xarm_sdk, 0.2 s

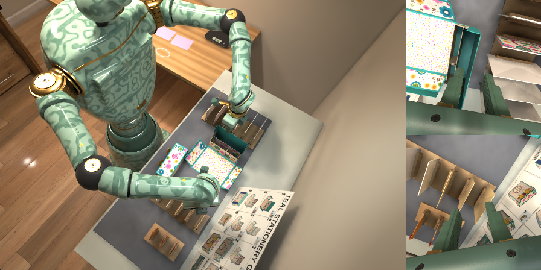R 604 -229 990, -2 -1 -100, 76 65 -3, 36. L 537 105 993, -1 0 -100, 3 100 0, 28. Base. Camera 667 -402 1875, -20 41 -89, 83 55 7
right.set_servo_cartesian([603.8, -229.1, 990.1, -178.6, -0.2, 130.7])
right.set_gripper_position(279)
left.set_servo_cartesian([536.9, 105.1, 993.3, 179.9, -0.4, 178.6])
left.set_gripper_position(218)
base.move(0.0, 0.0, 0.0)

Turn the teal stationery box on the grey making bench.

right.set_servo_cartesian([622.0, -249.9, 974.4, -178.5, -0.3, 109.2])
right.set_gripper_position(240)
left.set_servo_cartesian([536.9, 105.2, 993.2, 179.9, -0.5, 178.6])
base.move(-0.1, -0.1, 0.0)
